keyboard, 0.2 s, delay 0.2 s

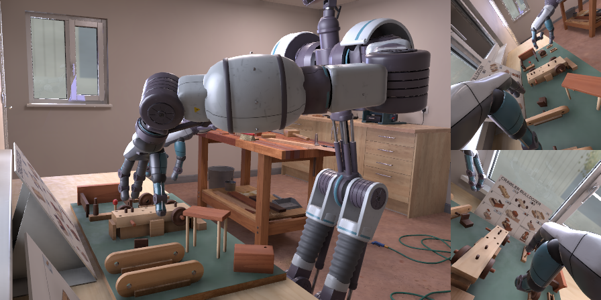R -195 273 1243, -18 98 -9, -88 -21 -43, 43, tips 21 14 153, 22 101 155, 9 55 92. L -169 247 848, -1 100 0, 61 1 -80, 119, tips 21 14 152, 30 -130 154, 6 -130 154. Base. Camera 437, 0 15 99, 100 -3 0

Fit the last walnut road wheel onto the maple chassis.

R> a20 f19 w33 j1
